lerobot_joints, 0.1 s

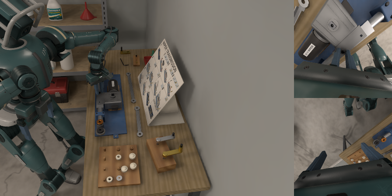R joints 114 63 -80 119 -64 111 -118, 339 -261 257, -1 0 -100, 0 100 0, 110. L joints 82 54 -80 135 89 -96 -127, 317 179 82, 0 0 -100, -46 -89 0, 17. Torso joints 369. Base. Camera 897 -712 928, -25 72 -65, 93 36 4
{"right_j1.pos": 113.6, "right_j2.pos": 63.0, "right_j3.pos": -80.2, "right_j4.pos": 119.2, "right_j5.pos": -64.1, "right_j6.pos": 111.1, "right_j7.pos": -117.9, "right_grip.pos": 100, "left_j1.pos": 81.9, "left_j2.pos": 54.2, "left_j3.pos": -79.9, "left_j4.pos": 134.7, "left_j5.pos": 89.3, "left_j6.pos": -95.8, "left_j7.pos": -127.4, "left_grip.pos": 15, "t1.pos": 369.3, "forward.pos": 0.0, "left.pos": 0.0, "turn_left.pos": 0.0}

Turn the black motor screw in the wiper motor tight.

{"right_j1.pos": 113.7, "right_j2.pos": 63.0, "right_j3.pos": -80.2, "right_j4.pos": 119.2, "right_j5.pos": -64.0, "right_j6.pos": 111.2, "right_j7.pos": -117.9, "right_grip.pos": 100, "left_j1.pos": 83.1, "left_j2.pos": 54.4, "left_j3.pos": -81.1, "left_j4.pos": 134.7, "left_j5.pos": 89.6, "left_j6.pos": -95.1, "left_j7.pos": -98.9, "left_grip.pos": 15, "t1.pos": 368.8, "forward.pos": 0.1, "left.pos": -0.1, "turn_left.pos": 0.0}
